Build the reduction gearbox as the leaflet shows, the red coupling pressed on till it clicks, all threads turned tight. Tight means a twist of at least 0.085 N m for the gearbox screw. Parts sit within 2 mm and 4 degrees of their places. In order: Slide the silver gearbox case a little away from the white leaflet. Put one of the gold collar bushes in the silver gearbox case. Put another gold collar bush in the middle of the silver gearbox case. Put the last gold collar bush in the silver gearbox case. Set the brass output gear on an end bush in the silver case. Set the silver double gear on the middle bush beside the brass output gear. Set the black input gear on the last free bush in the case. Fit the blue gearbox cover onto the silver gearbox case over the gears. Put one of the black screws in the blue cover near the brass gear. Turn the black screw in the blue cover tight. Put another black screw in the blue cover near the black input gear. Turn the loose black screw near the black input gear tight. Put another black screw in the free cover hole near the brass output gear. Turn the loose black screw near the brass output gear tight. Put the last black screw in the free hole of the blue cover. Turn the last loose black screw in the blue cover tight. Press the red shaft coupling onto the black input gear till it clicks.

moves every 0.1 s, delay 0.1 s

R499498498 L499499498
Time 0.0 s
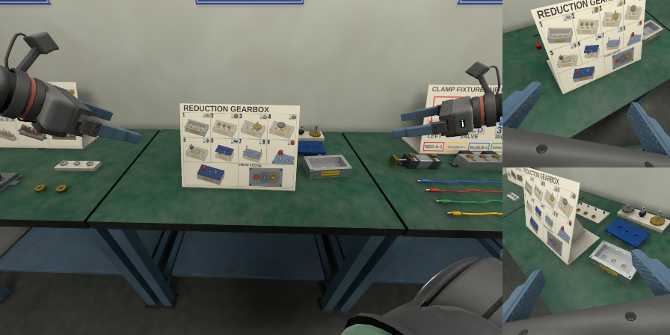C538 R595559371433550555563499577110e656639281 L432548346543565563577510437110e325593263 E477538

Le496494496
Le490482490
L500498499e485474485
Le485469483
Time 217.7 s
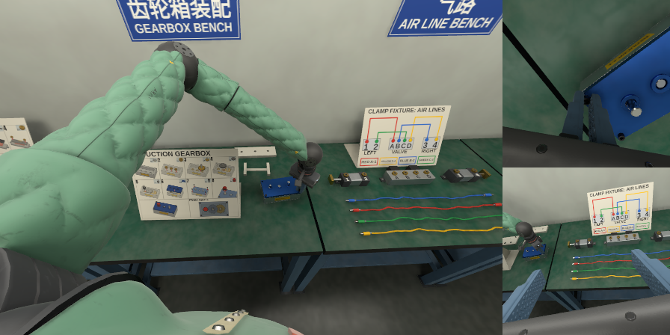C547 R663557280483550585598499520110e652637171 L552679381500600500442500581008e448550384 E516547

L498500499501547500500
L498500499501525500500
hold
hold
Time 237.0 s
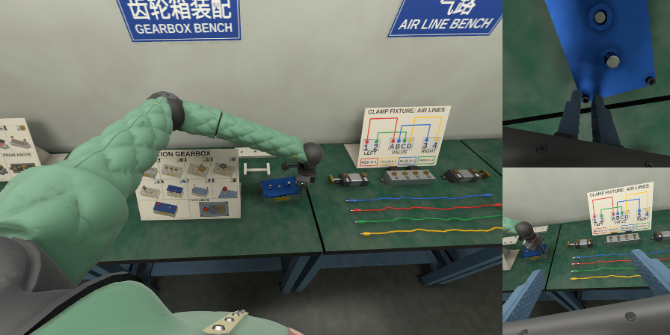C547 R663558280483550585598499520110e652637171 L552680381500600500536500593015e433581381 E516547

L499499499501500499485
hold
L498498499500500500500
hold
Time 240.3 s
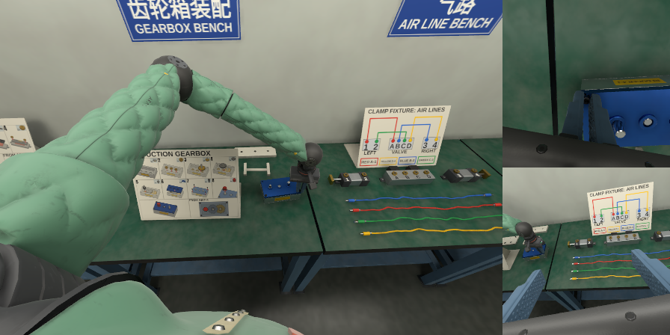C547 R663557280483550585598499520110e652637171 L552680381500600500403500522008e443559385 E516547

L499500500500555500500
L499500500501556500500e510496500
L499500500501556500500
L499500500500554500500
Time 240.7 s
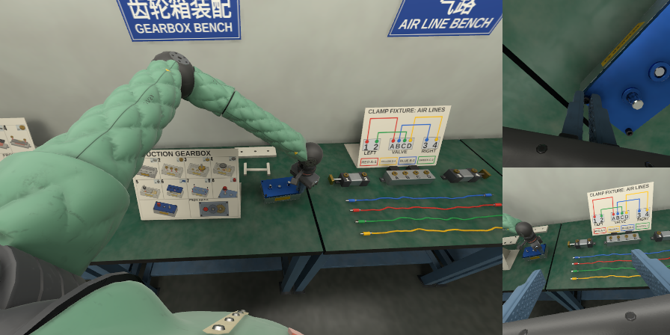C547 R663557280483550585598499520110e653636171 L552679381500600500457500590008e445555385 E516547

L499500500500536500500
L499500500500516500500
hold
hold
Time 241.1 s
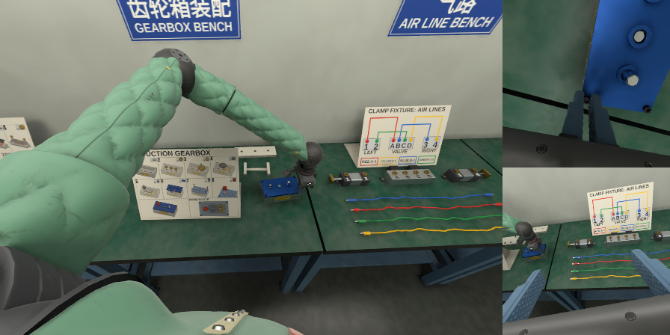C547 R663557280483550585598499520110e653636171 L552679381500600500489500599008e445554385 E516547

L499500500500499500510
L499500500500499500506
hold
hold
L499497499501497499500
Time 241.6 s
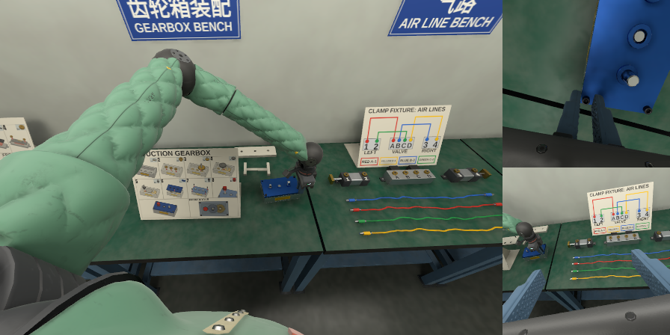C547 R663557280483550585598499520110e653636171 L552679381500600500488500599014e446555385 E516547

L499497499501480499500
L499498499500459500500
L499499499499446500500e501508500
Re501499500 L498499500500444500500
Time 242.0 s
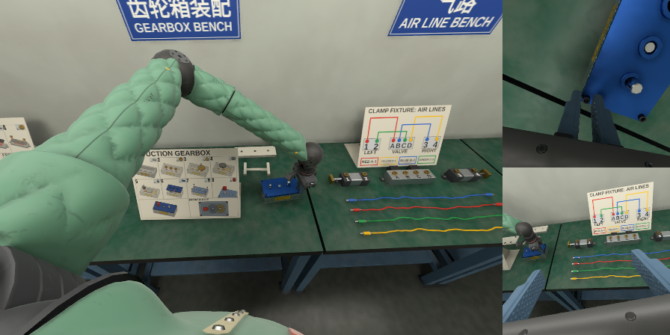C547 R663557280483550585598499520110e653636171 L552679381500600500461500592014e445555385 E516547

L498499500500444500500
L499497500500443500500
L498502498500443500500
L499498499500444499500
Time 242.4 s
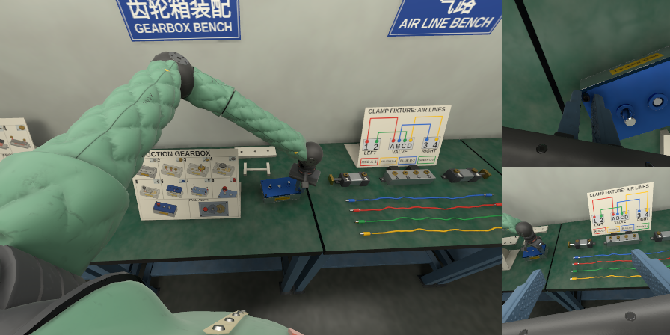C547 R663557280483550585598499520110e653637171 L551680381500600500403500525014e444558384 E516547

L500498499500444499500
L499499499500444500500
L499499499500444500500e502510499
L499498500500444500500
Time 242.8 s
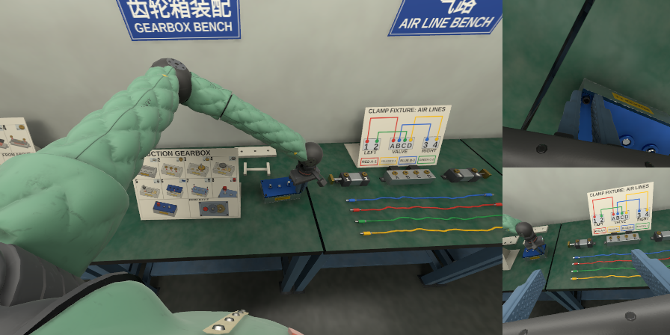C547 R663557280483550585598499520110e653636171 L552679381500600500410500456014e442561384 E516547

L499498500500444500500
L498500499500444500500e501512499
L499499499501444500500
L499498499501443500500
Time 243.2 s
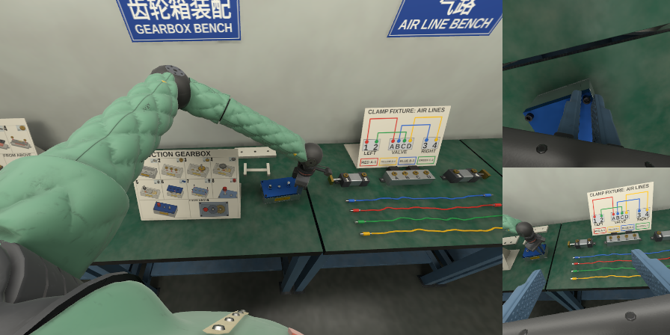C547 R663558280483550585598499520110e652637171 L552680381500600500479500402014e440565384 E516547

L499498499500443499500e500511499
L499499499500443499500
L499499499500443500500
L498499499500443500500e502511499
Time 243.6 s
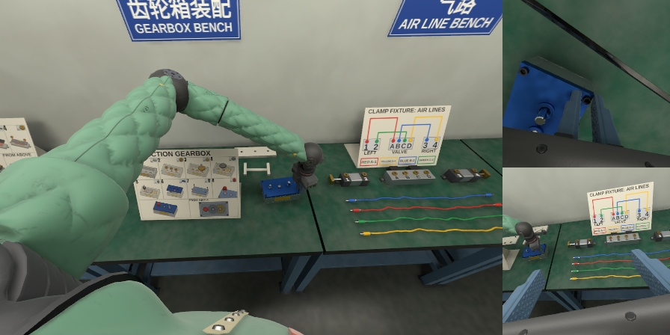C547 R663557280483550585598499520110e652637171 L552679381500600500549500413014e438567384 E516547

L499498500500443500500
L499498499500445500500
L499499499500444500500
L498499499500443500500e500513498
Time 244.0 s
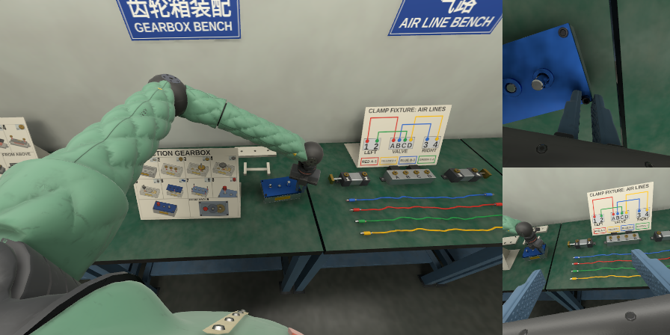C547 R663557280483550585598499520110e653636171 L552679381500600500599500484014e436572383 E516547

L498499500500442500500
L499498500500443500500
L499499499500443500500e500515497
L499499499501442500500
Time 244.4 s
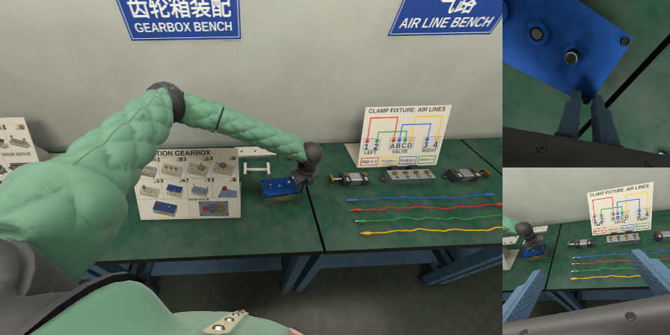C547 R663557280483550585598499520110e653636171 L552679381500600500579500561014e434577382 E516547

L499499499501451500500
L499500498500474500500
hold
hold
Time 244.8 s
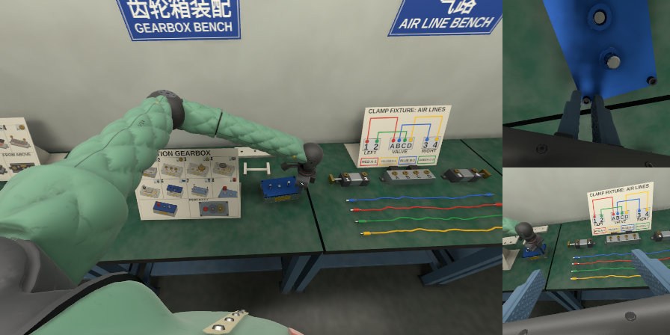C547 R663557280483550585598499520110e653637171 L552679381500600500535500594014e433581381 E516547

hold
L498498500500500499486
hold
L498499499500500500500
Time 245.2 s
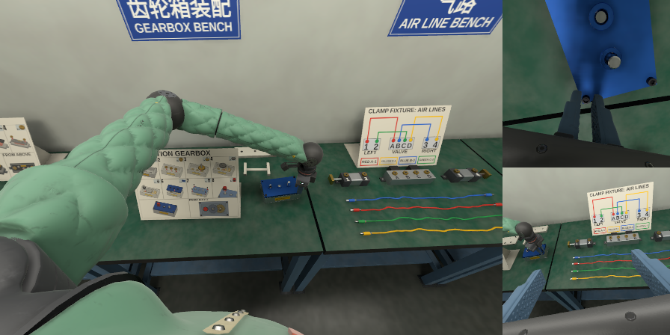C547 R663557280483550585598499520110e653637171 L552679381501600500535500594008e432581381 E516547

L499499499
L499499499500511500500e508498501
L499499499500533500500
L499499499500551500500e511489503
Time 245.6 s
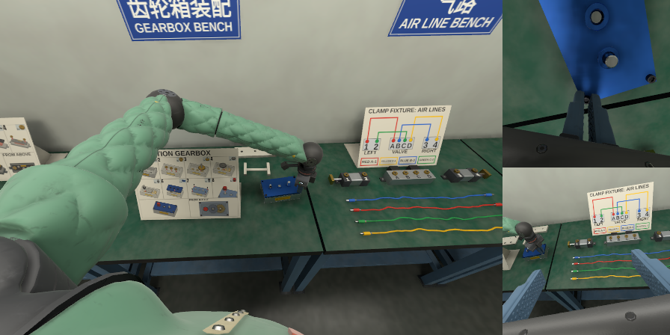C547 R663557280483550585598499520110e653636171 L552679381500600500546500589008e433580381 E516547

L499499499500556500500
L499499499500557500500
L499499499500557500500e510490502
L499499499501556500500
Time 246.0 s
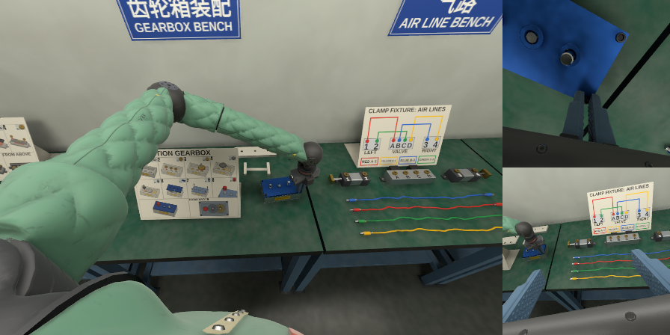C547 R663557280483550585598499520110e653636171 L552679381500600500598500518008e435573383 E516547

L499499499501555500500
L498499499500557500500e509493501
L498499499500557500500
L498500499500557500500e510492501
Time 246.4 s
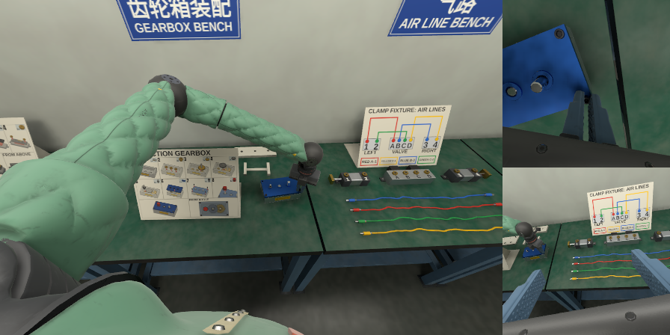C547 R663557280483550585598499520110e653637171 L552679381500600500581500441008e437569383 E516547

L498500499500556500500
L498500499500556500500
L498500499500556500500e510494501
L498500499500556500500
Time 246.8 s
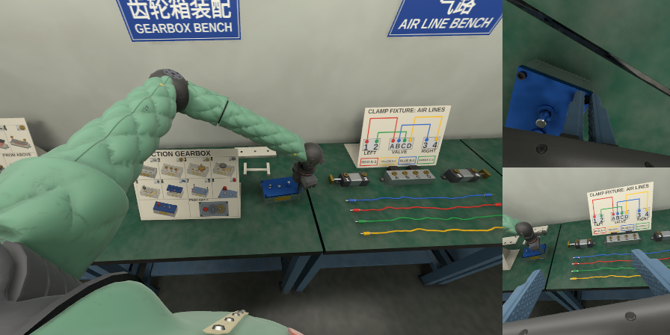C547 R663557280483550585598499520110e653637171 L552679381500600500514500401008e439565384 E516547

L498500499500557500500
L498500499501556500500e510496500
L498500499501556500500
L498500499500556500500
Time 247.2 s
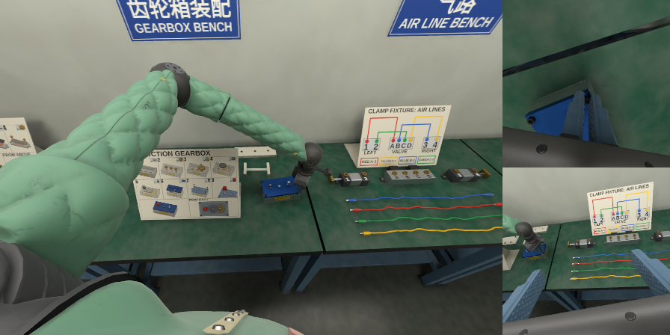C547 R663557280483550585598499520110e653637171 L552680381501600500445501416008e440563384 E516547

L498500499500556501500e510497500
L498500500500555501500
L498500500500555500500
L498500500500556500500e510498500
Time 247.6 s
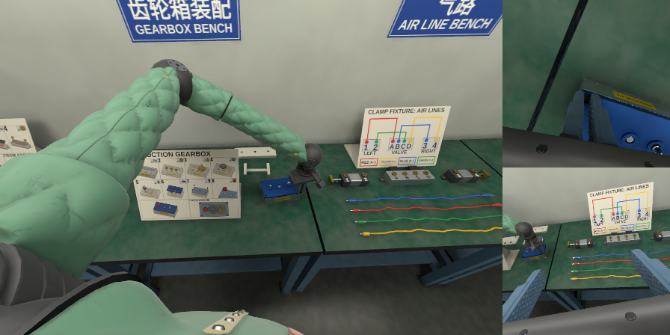C547 R663558280483550585598499520110e652637171 L552680381500600500400500491008e442560385 E516547

L498500500501557500500
L499500500501557500500
L499500500501557500500
L499500500500556501500e509496500
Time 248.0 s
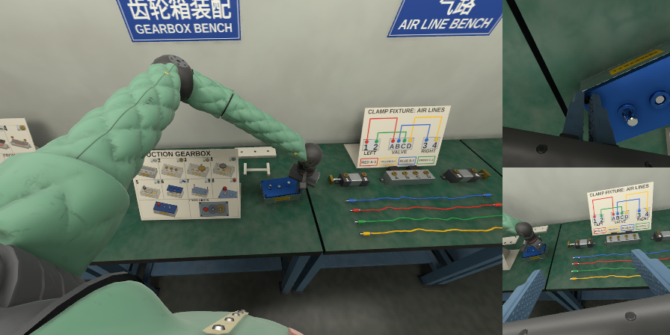C547 R663558280483550585598499520110e652637171 L552680381501600500425500566008e444558385 E516547

L499500499500557501500
L499500499501554500500
L499500499501537500500
hold
